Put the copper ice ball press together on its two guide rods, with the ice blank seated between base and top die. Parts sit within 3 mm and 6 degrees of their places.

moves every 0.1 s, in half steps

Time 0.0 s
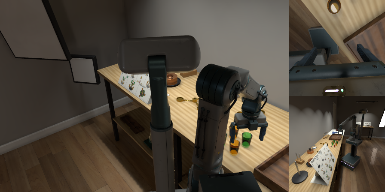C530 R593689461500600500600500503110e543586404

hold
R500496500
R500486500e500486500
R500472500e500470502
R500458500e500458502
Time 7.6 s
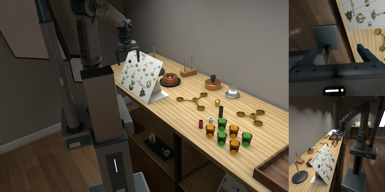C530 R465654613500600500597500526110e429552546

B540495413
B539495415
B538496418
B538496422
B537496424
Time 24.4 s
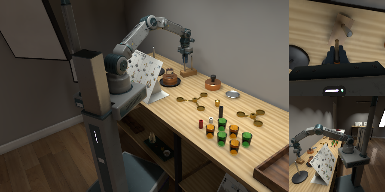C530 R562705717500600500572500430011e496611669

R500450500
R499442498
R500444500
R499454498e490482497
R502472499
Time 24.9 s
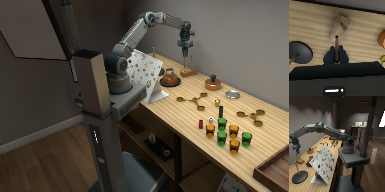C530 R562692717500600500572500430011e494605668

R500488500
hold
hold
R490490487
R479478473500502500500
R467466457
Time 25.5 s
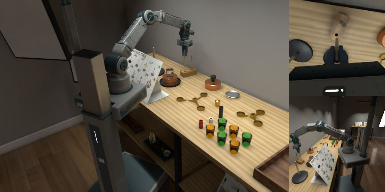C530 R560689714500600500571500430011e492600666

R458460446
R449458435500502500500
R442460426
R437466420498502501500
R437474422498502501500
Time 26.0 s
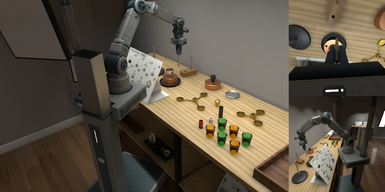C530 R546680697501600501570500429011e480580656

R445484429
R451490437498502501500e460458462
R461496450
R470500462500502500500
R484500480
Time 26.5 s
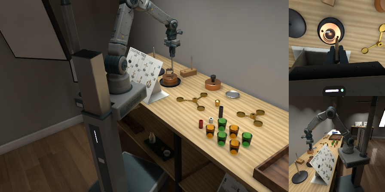C530 R534678682500600500569500428011e471569646

hold
hold
hold
R499520496498500501504
R498544494
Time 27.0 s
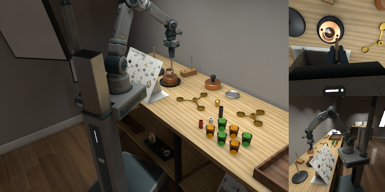C530 R533679681500600500569500427011e470569646

R499560496
R500560500
R499550498
R500536500
R500524500
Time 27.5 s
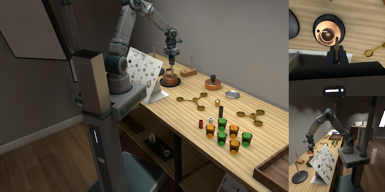C530 R533693681500600500569500427011e475574651

R500520500
R499524498
R500530500
R500532500
R500528500
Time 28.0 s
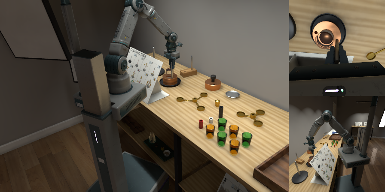C530 R533700681500600500569500427011e478577654

R500516500
R500506500
hold
hold
R500504500500500500535
hold
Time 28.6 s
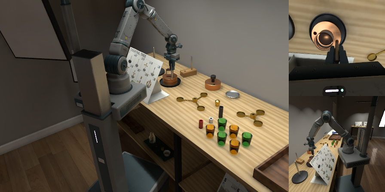C530 R533702681500600500569500427020e479578655

hold
hold
R500486500
R500464500
R502442503
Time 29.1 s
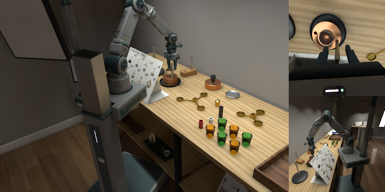C530 R533699681500600500569500427046e478577653

R509424508
R529432528502504496500
R557458557505508493500e503516520
R576486578508512491500
R585502586508514491500
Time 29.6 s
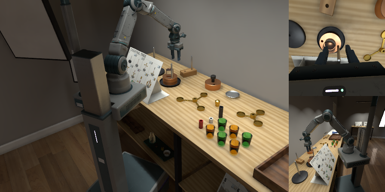C530 R544686691504600503565499424046e477577655

R585508583509514488500
R584510581509514488500
R580510580510512490500
R571508571508510491500
R559508556507508492500
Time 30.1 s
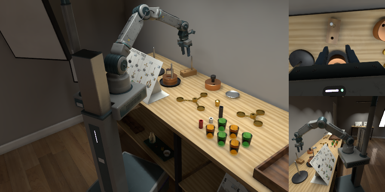C530 R565688711513599508556499417046e488594665

R545506544505508493500
R531504529
R515502513503502498500
R504500502
hold
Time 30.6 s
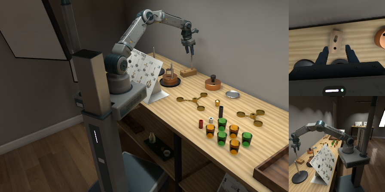C530 R572689718517598510553500415046e492601667

hold
R514510512500500497500
R530520522503500495500
R533540525503500495500
R526550520
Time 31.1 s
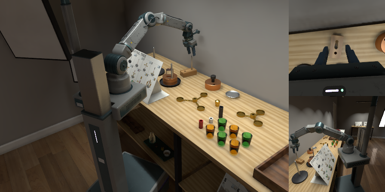C530 R576693721519597512553500415046e495607668

R514556512
R505554503502500499500
R500546500
R499532498
R500516500
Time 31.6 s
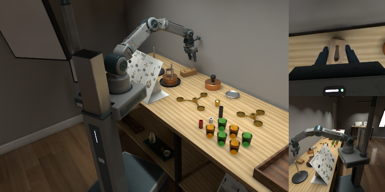C530 R578705723520597512553500415046e498615670

hold
hold
R500500500500500500460
R500500500500500500460
R500500500500500500460
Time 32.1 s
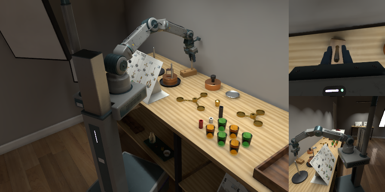C530 R578706723520597512553500415011e498615670

hold
hold
hold
R500484500
R500468500
R499450498
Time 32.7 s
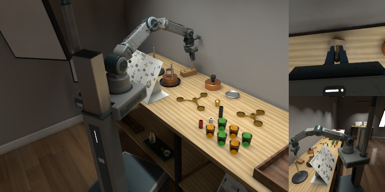C530 R578702723520597512553500415011e498614670

R499442498
R500444500e488478497
R500452500
R500472500
hold
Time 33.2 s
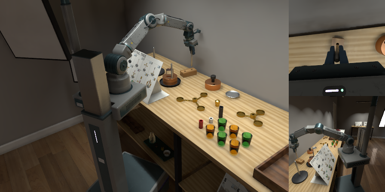C530 R578691723520597512553500415011e496608669

hold
hold
R482494494500496500500
R466490486500492500500
R448484479500490500500
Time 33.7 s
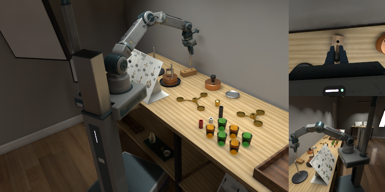C530 R573690721520597513556500417011e493604668

R439482474500488500500
R425478470500486500500
R414476465500484500500
R409474465498482501500
R409474462498482501500
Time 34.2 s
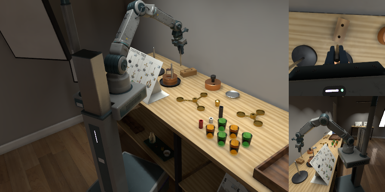C530 R552684713518597516567500426011e480585661

R410474463500482500500
R413474464500482500500
R423478469498484501500
R436482474498486501500
R451486480498490501500
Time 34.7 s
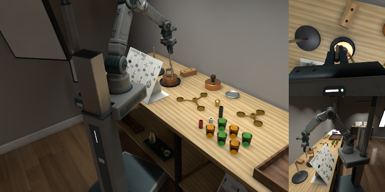C530 R532679705516597519577500436011e468571650

R462488484500492500500
R478494492
hold
hold
hold
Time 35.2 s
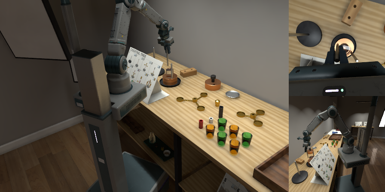C530 R529678704515597519579500438011e466568647

R496520495500500500504
R495542494
R496558495
R498560497
R499550498
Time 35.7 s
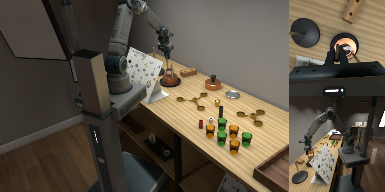C530 R528690702515597519579500438011e469571651

R502538499
R500526500
R499520498
R499522498
R500530500e508516517
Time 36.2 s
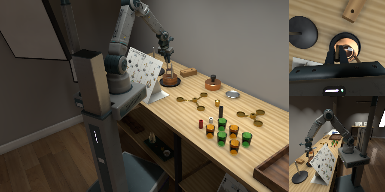C530 R528696702515597519579500438011e472575653

R500534500
R500528500
R500516500
hold
hold
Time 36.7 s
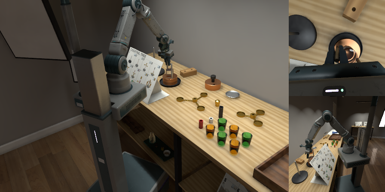C530 R528702702515597519579500438012e474577656

R500504500500500500534
hold
hold
hold
R499488498
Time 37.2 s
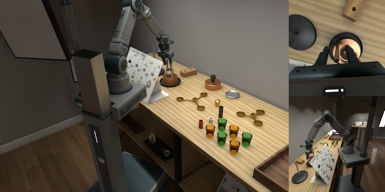C530 R528702702515597519579500438046e474578656

R500466500
R503442498
R508424497
R529430485498502501500
R563452466495506504500
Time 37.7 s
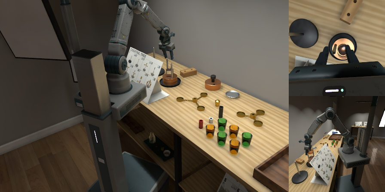C530 R532687700515597518578500437046e470571650

R590478450492508506524
R601498444493508508500
R601510444493508508500
R599518445492508506500
R599524448492508506500e566546509
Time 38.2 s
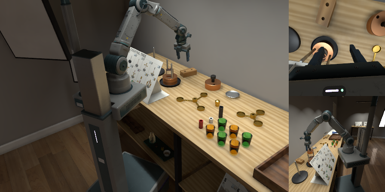C530 R557688686509599511573500432070e485577649

R598528446492508506500e567552508
R596532448494508505500e571556503
R596534448494506505500e574560498
R593536447494506505500e575566495
R592538449494508505500
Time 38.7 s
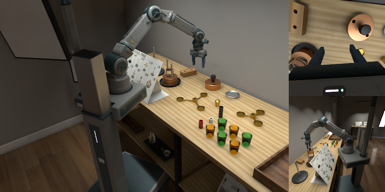C530 R582696672504600504569500427070e503592649

R585538453494508505500
R576534458494506505500
R561530465495504504500
R546524474497504502500
R530516484
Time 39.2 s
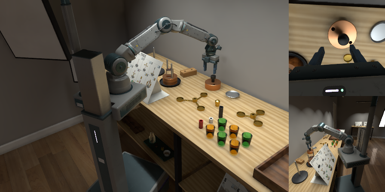C530 R598704662500600500565500424070e519610645

hold
hold
R498498501
hold
R507506499
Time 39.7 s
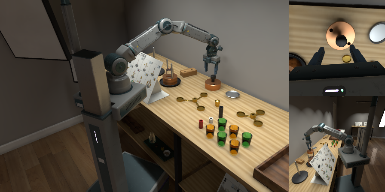C530 R599705662500600500565500424070e520612645

R518516496
R523530494
R522544496
R513550497
R504548499
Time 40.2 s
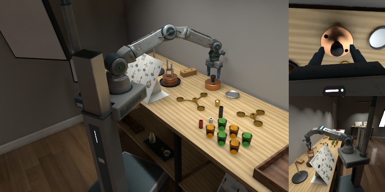C530 R604715661500600500565500424070e524621643

R502540499
R502530499
R500518500
R500506500500502500500
hold
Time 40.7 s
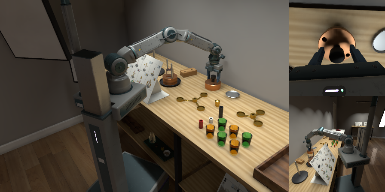C530 R604720661500600500564500424070e526625643

hold
R499500498500500500460
R500500500500500500460
R500500500500500500460
R500500500500500500465
hold
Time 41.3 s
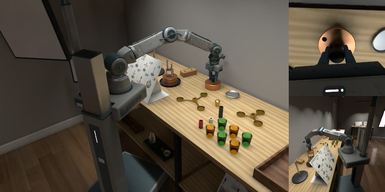C530 R604720661500600500564500423035e526625643

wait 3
R500486500
R500472500
R500450500
R500436500
R500432500
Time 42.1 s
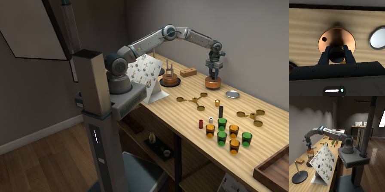C530 R604713661500600500564500424035e525620643

R500444500
R500464500
hold
hold
hold
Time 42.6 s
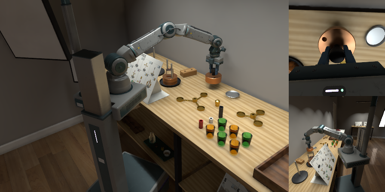C530 R604707661500600500564500424035e524617642

hold
hold
R497490500
hold
hold
hold
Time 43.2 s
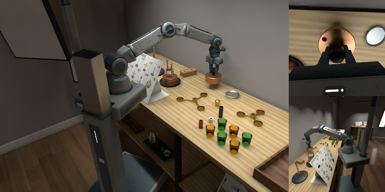C530 R604706661500600500564500424035e523616643

R482484506500498500500
R465476514500494500500
R449464525500492500500e461450528
R438458531500492500500e452442530
R427452540500490500500
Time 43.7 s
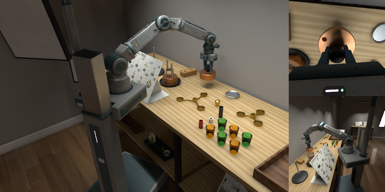C530 R593700667500600500569500427035e516607647

R416448543500488500500
R412446543500488500500
R410444545500488500500
R412444543500488500500
R410444545500488500500
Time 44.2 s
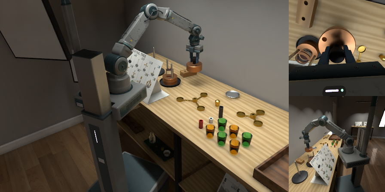C530 R571688679500600500576499435035e499589651

R412446543500488500500
R412446546501488502500
R414446542500486500500
R415448541500488500500
R424454536500490500500
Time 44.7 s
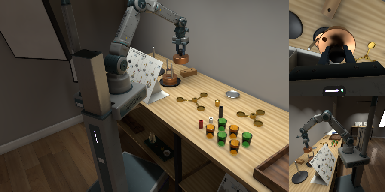C530 R548676690501600500583499444035e482577651

R435460533501490502500
R451466525500492500500
R464472518500494500500e471490502
R477482510e482496504
Re496498501
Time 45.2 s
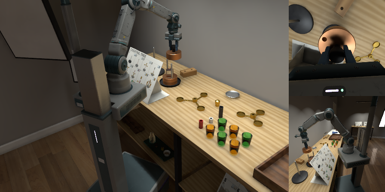C530 R538670696500600500586500449035e474573650

hold
hold
hold
hold
R481494489
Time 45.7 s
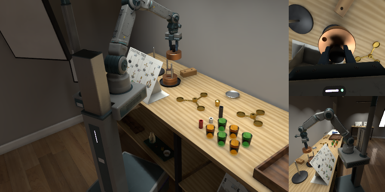C530 R538671696500600500586500449035e474573650

R464496480
R452500474
R459504476498500501500
R475512484
R491516495
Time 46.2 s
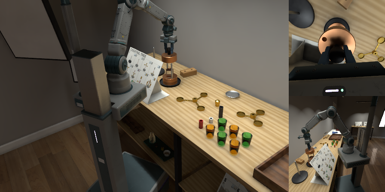C530 R529674691500600499586500449035e469569646

R499514498
R500510500
R499506498
R499506498
hold
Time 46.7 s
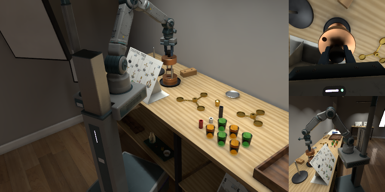C530 R529678691500600499586500449035e470570648

hold
hold
R499512498
R500532500
R500544500
